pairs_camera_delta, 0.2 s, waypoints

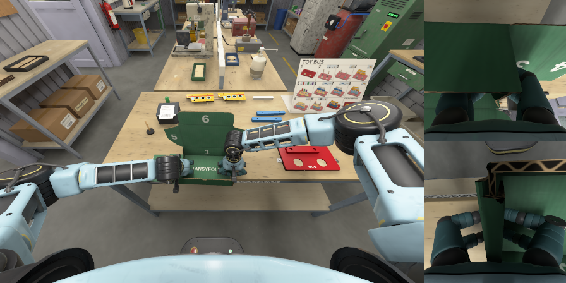R 92 143 651, 8 62 78, -100 1 9, 6, tips 19 -7 108, 19 15 107, -19 16 107, -19 -7 107. L -128 113 634, 1 16 99, -100 -2 1, 0, tips 19 6 129, 19 -8 125, -19 -7 125, -19 7 125. Base. Head 0 52. Camera 1444, 0 -62 -78

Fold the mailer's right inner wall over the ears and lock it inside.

R: position x=+2 y=-1 z=-1 rotation rx=-0.1 ry=+0.8 rz=-0.5 grip=-2 thumb thumb_x=+0 thumb_y=+0 thumb_z=-1 index index_x=+0 index_y=-1 index_z=+0 middle middle_x=+0 middle_y=-1 middle_z=+0 ring ring_x=+0 ring_y=+0 ring_z=+0 | L: position x=+0 y=+0 z=+2 rotation rx=+2.6 ry=+0.1 rz=+0.0 thumb thumb_x=+0 thumb_y=-9 thumb_z=-4 index index_x=+0 index_y=+8 index_z=-4 middle middle_x=+0 middle_y=+8 middle_z=-4 ring ring_x=+0 ring_y=-8 ring_z=-4 | base forward=+0 left=+0 turn_left=+0.0 | head pan=-0.1 tilt=+0.0
